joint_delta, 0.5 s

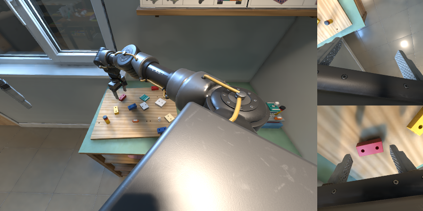R joints 85 16 -121 27 -69 26 95, 674 -371 70, 0 0 -100, -20 98 0, 76. L joints 147 -5 -143 93 -28 55 -169, 517 56 411, 0 0 -100, 0 100 0, 110. Torso joints 830. Base. Head -52 50. Camera 97 -61 661, 39 -50 -77, -79 -62 0

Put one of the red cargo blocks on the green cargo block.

R465470438441544561510500 L500500500499500500500500 B500500500
